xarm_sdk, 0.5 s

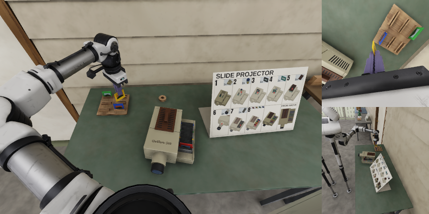R 788 4 160, 2 1 -100, 88 48 2, 2. Base. Camera 245 -24 620, 64 -20 -74, -30 -95 0
arm.set_servo_cartesian([788.5, 4.2, 160.2, 178.8, -0.1, 118.5])
arm.set_gripper_position(14)
base.move(0.0, 0.0, 0.0)

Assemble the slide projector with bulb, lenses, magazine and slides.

arm.set_servo_cartesian([706.1, -68.0, 181.0, 180.0, 0.4, 159.0])
arm.set_gripper_position(0)
base.move(0.0, -0.2, 0.0)
